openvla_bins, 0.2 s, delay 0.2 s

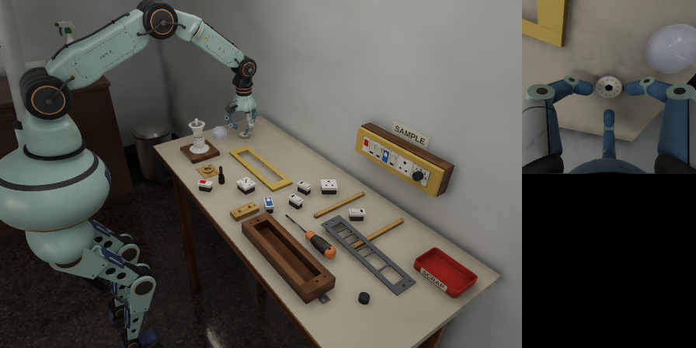R -65 -177 1484, -1 82 57, -40 -52 75, 49, tips 0 -32 133, 28 16 133, -28 16 133. Base. Camera 1529, 0 -82 -57

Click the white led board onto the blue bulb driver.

128 129 129 128 128 128 88 128 128 128 128 128 128 128 128 128 128 128 128
